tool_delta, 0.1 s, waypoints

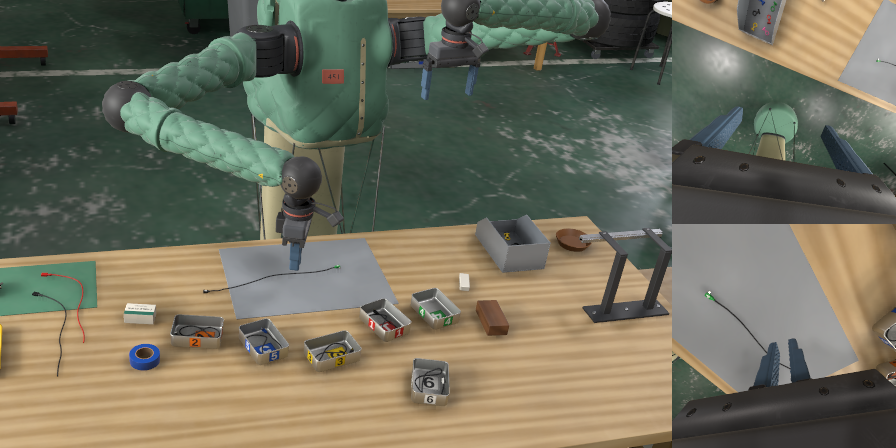R -8 1052 1560, 0 100 0, -12 0 -99, 14. L 328 779 1922, 0 100 0, -92 0 -39, 110. Camera 1123, 4 52 85, 100 -8 0

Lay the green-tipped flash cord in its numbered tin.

R450472506500500441500 L501499500500500500500
